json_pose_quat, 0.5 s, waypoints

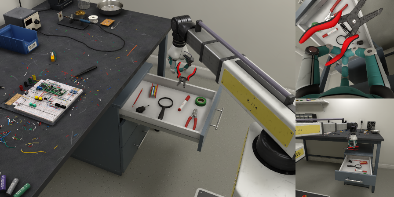R 519 -449 285, 1 0 -100, 89 46 0, 7, tips 0 -19 132, 6 4 131, -7 5 130. Camera 203 690 1106, 28 -71 -65, -92 -39 2
{"arm": {"position": [0.519, -0.449, 0.285], "rotation": [0.004, 0.521, 0.853, -0.001], "gripper": 0.007, "thumb": [0.000, -0.019, 0.132], "index": [0.006, 0.004, 0.131], "middle": [-0.007, 0.005, 0.130]}}

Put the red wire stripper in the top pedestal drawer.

{"arm": {"position": [0.519, -0.450, 0.157], "rotation": [0.003, 0.521, 0.853, -0.001], "gripper": 0.000, "thumb": [0.000, -0.005, 0.122], "index": [0.001, -0.007, 0.125], "middle": [-0.003, -0.005, 0.124]}}
